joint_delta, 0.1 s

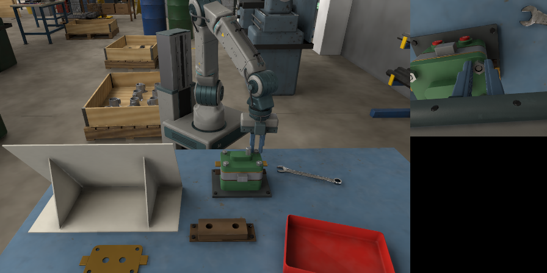R joints 63 17 42 113 -14 55 -142, 437 -200 121, 0 0 -100, 79 61 0, 16. Torso joints 433. Base. Camera 837 -902 635, -57 64 -51, 75 66 -1

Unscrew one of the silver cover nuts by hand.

R500500499501500500500515 B500500500
